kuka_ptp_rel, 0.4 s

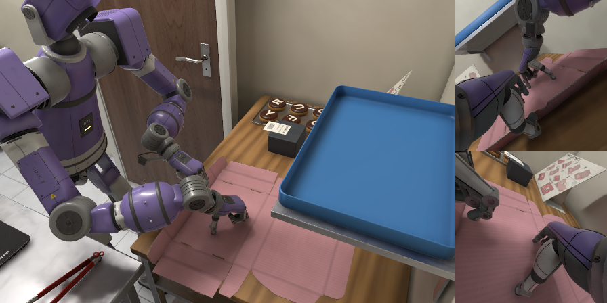R joints 55 15 -47 83 44 -61 -18, 507 29 13, 1 0 -100, 53 85 1, 68, tips 15 -11 122, 15 102 125, 6 44 74, -10 40 66. L joints 31 40 -64 130 -28 -74 71, 372 70 45, 35 -3 -94, -93 9 -35, 27, tips 16 -19 106, 16 -78 107, 6 -44 75, -10 -40 66. Torso joints 469. Base. Camera 847 -560 818, -39 68 -62, 88 47 -4

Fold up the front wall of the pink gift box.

R: PTP_REL {A1 -0.03, A2 0.03, A3 0.00, A4 0.12, A5 -0.06, A6 -0.04, A7 0.07}
R: GRIP(53.7)
L: PTP_REL {A1 6.31, A2 -1.50, A3 2.52, A4 -3.60, A5 13.31, A6 -1.15, A7 -4.20}
L: GRIP(27.2)
L: SET_thumb({thumb_x 0.6, thumb_y 1.6, thumb_z 0.2})
